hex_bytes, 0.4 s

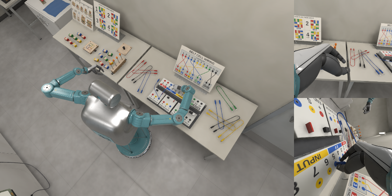R 102 1486 731, 7 88 47, -94 -10 33, 5, tips 15 32 124, 16 61 125, 6 44 72. L -606 1327 861, 67 71 -23, -33 0 -95, 9, tips 15 -29 125, 15 -64 126, 6 -44 75. Base. Camera 2387, -12 91 39, 99 13 0

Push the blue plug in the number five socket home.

7E680F7D07EC7647B9EC37F4805801800800800800800800800800800800800800E70800800800800800800800800800800800800
